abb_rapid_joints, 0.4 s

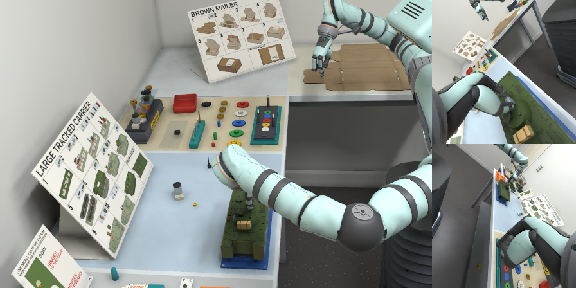R joints 7 85 39 118 149 -104 10, 390 -350 203, 0 0 -100, 53 85 0, 0, tips 18 37 68, 15 40 104, 5 36 62. L joints 81 66 -51 84 147 -95 -27, 565 209 118, -3 -1 -100, 0 100 -1, 2, tips 13 -29 104, 13 -49 105, 6 -37 56. Torso joints 145. Base. Camera 422 1237 919, 17 -84 -52, -98 -15 -9
T_ROB_R: MoveAbsJ [7.4,84.9,39.3,118.4,149.1,-104.3,9.7], vmax, fine, tool0;
T_ROB_R: g_MoveTo 0.0;
T_ROB_R: Set_thumb [17.8,37.0,67.5];
T_ROB_R: Set_index [14.9,39.5,104.3];
T_ROB_R: Set_middle [5.1,36.2,62.0];
T_ROB_L: MoveAbsJ [81.2,66.2,-51.0,83.5,146.5,-94.7,-27.1], vmax, fine, tool0;
T_ROB_L: g_MoveTo 1.6;
T_ROB_L: Set_thumb [13.1,-28.9,104.3];
T_ROB_L: Set_index [13.4,-49.3,105.3];
T_ROB_L: Set_middle [5.5,-36.9,56.1];
Set_torso [145.5];
Set_base [0.0,0.0,0.0];

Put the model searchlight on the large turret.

T_ROB_R: Set_thumb [17.3,37.3,67.4];
T_ROB_R: Set_index [14.9,39.4,105.0];
T_ROB_R: Set_middle [5.2,36.2,61.9];
T_ROB_L: MoveAbsJ [80.5,66.1,-51.0,83.7,145.7,-93.9,-27.2], vmax, fine, tool0;
T_ROB_L: g_MoveTo 0.1;
T_ROB_L: Set_thumb [13.8,-35.6,102.5];
T_ROB_L: Set_index [14.2,-42.7,103.4];
T_ROB_L: Set_middle [5.5,-36.9,55.9];
Set_base [0.0,0.2,0.0];
